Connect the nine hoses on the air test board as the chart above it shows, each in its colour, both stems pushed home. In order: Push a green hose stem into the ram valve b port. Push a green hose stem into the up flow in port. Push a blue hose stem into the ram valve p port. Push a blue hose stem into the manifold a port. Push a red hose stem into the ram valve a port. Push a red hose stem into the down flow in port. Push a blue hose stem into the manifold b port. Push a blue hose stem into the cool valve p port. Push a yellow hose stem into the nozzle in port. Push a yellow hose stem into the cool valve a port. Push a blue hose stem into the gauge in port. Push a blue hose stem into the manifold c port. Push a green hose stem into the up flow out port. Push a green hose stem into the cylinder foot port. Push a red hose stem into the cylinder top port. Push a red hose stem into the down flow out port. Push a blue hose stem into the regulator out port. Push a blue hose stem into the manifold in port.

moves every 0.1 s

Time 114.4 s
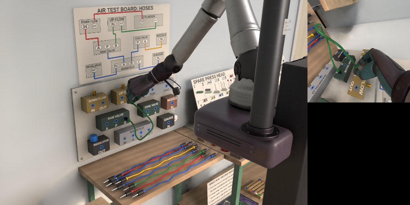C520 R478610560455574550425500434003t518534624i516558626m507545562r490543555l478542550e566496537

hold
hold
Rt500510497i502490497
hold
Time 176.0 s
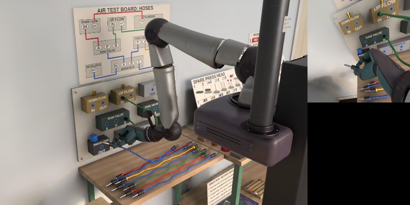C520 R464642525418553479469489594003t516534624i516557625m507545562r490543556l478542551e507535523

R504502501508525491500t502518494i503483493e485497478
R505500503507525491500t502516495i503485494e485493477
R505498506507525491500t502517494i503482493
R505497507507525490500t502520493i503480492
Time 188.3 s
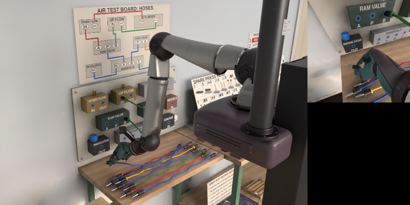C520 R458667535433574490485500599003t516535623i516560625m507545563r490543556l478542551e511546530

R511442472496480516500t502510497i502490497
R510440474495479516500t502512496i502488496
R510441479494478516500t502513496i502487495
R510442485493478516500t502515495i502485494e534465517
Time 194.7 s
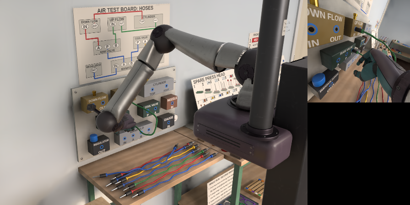C520 R466640550481584552556466575009t515530624i516564625m506544573r490540564l478539559e511541529

R488524485495477508500m500500502r500500502l501500501
R489524486495476508500
R490524487494476508500
R490524487494476508500
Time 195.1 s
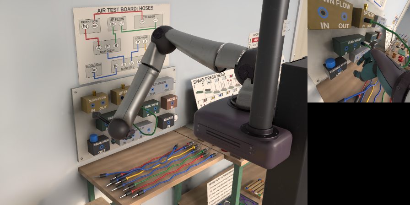C520 R461648546463584540538474589010t515529624i515564625m506544574r490540566l479539559e512542530

R491524488493476508500
R492525488492476507500t500501500
R492525488492476507500
R493525488492476506500
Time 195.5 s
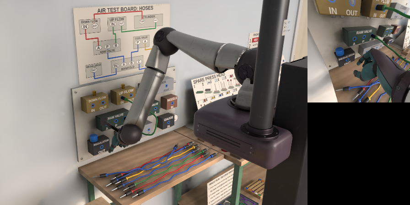C520 R458656541449583522516484597009t515530624i515565625m506544575r490540566l479539560e514543533

R492524489492476506500
R493524490491476505500
R492524490491476504500e515515514
R492526490491477504500
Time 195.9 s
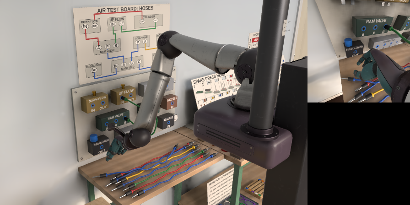C520 R454664537442581501491493599009t515530624i515565625m506544575r490540566l479539560e518547536

R492527490492479503500
R492527491493482503500
R493523491495487502500
R495517494497492501500
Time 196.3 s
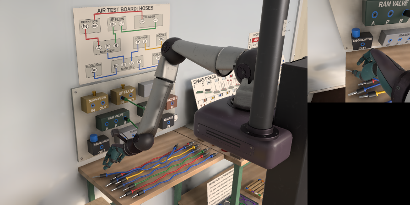C520 R452672534441579484473499596009t515530624i515565625m506544575r490540566l479539560e521553539

R498510496
hold
hold
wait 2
R500504500500498500500
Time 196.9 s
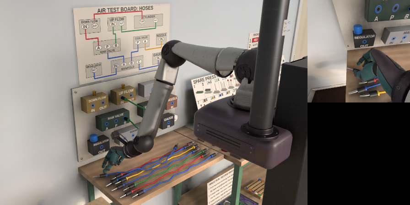C520 R451674533441579482471500596009t515530624i515565625m506544575r490540566l479539560e521556539

R500510501500496501500
R500516501500495501500
R501519501500495500500
R501517501500496500500
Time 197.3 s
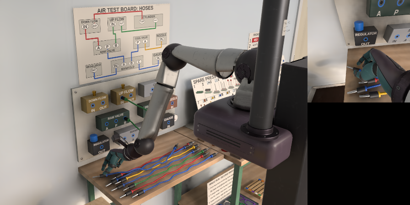C520 R451678533442579480467500594009t515530624i515565625m506544575r490540566l479539560e522559540

R501514500
R501509500
hold
hold
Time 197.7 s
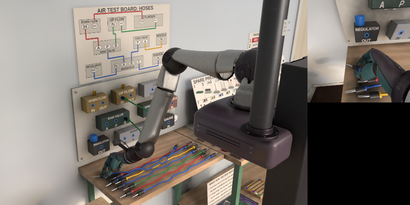C520 R451681533442579479465500594009t515530624i515565625m506544575r490540566l479539560e522563539

hold
Rt500504500i500496500
hold
Ri500496500
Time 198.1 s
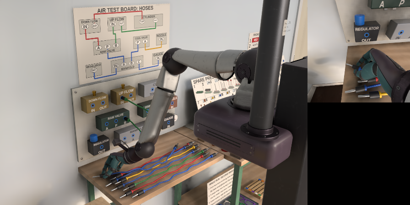C520 R451681533442579478465500594006t516532624i515562626m506544575r490540566l479539560e522563539

Rt499504500i500495500
Rt499500500i500499500
Rt500507498i501493498m500500499r500500499l500500499
Rt501514495i503486494m500500497r500500497l500500497
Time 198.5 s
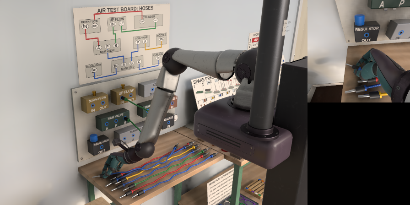C520 R451681533442579478465500594003t516534624i516560626m506544574r490540565l479539559e522563539

Rt501516494i503485494
Rt501513496i502488496m500500497r500500497
Rt500507498i500494498m500500497r500500497l501500498
Rm500500497l501501498
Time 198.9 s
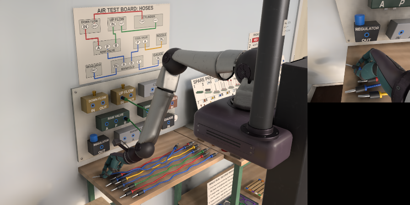C520 R451682533442579478465500594003t516534624i516559625m506544570r490540561l479539556e522563539

Rm500500497r500500497l501501498
Rm500500497r500500497l500500498
hold
Rm500500497r500501498l500500498
hold
R499499499500498500500m500500497
R496498497500496500500r499501499l500501499
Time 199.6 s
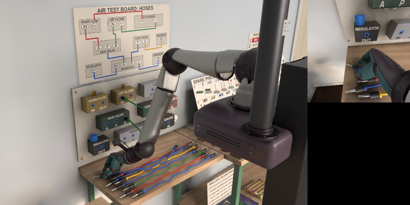C520 R451682533442579478465500594003t516534624i516560625m506544565r491541557l479540552e522563539

R489498493500491500500
R481498488500486500500
R476498485500482501500m500501499r500502499l500501499
R474498484500480501500
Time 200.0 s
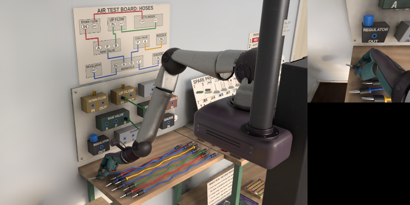C520 R446681530445579472454500589003t515534624i516560625m506545564r490542557l478541552e521563539

R480499487500483500500
R486500491500487500500
R493500495
hold
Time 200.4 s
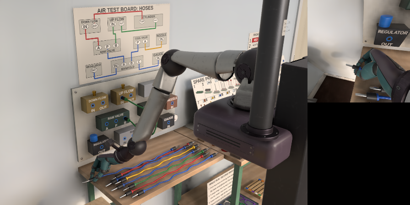C520 R440681526451579463440500580003t515534624i516560625m506545563r490543556l478542551e521564538

hold
hold
hold
Rt501504499i501497499
Rt499500500i500499500
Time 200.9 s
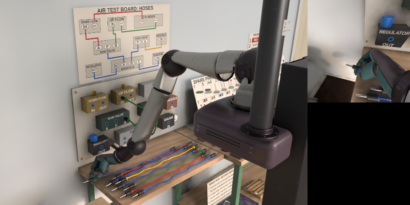C520 R440681526451579463440500580004t515534624i516560625m506545563r490543556l478542551e521564539

Rt500498500i500502500
Rt500498500i499502500
hold
Rt500499500i500501500
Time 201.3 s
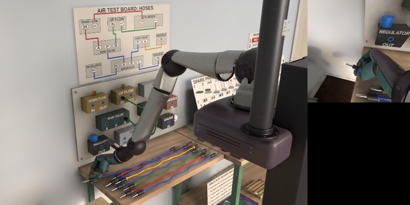C520 R440681526451579463440500580007t515532624i515562625m506545563r490543556l478542551e521564539

R501500500t500499500m500498503r500498503l500499503
R500501499501500499500t500499500i500501500m500499503r500497504
Rt500499500m500499507r500498506l501498506
R499502499t500499500l500499503
